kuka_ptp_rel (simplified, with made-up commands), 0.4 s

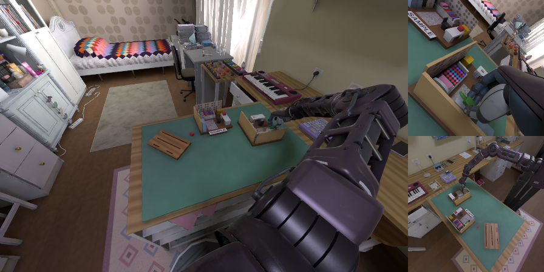R joints 2 102 -54 62 -6 29 114, 313 -670 120, 0 -1 -100, 96 -28 0, 9, tips 13 26 104, 20 49 105, 6 45 105, -8 36 47, -18 35 43. Torso joints 666. Base. Head -38 46. Camera 113 -53 603, 55 -43 -72, -62 -79 0

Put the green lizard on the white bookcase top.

PTP_REL {A1 0.24, A2 0.96, A3 -0.42, A4 0.72, A5 0.42, A6 0.07, A7 0.13}
GRIP(15.2)
SET_thumb({thumb_x 0.3, thumb_y -13.6, thumb_z 3.1})
SET_index({index_x 0.2, index_y 6.0, index_z 1.3})
SET_middle({middle_x 1.2, middle_y 11.1, middle_z 4.2})
